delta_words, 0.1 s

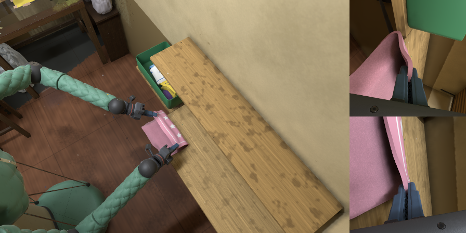R -15 1247 429, 62 42 66, 29 -91 31, 3. L -134 1247 611, 91 42 -5, 42 -91 -2, 3. Base. Camera 2079, -2 90 43, 100 2 0

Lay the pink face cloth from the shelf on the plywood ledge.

R left 12 down 4 near 8 tipaway 1 tipright 1 open 2 L left 12 down 4 near 8 tipright 1 close 1 B500500500
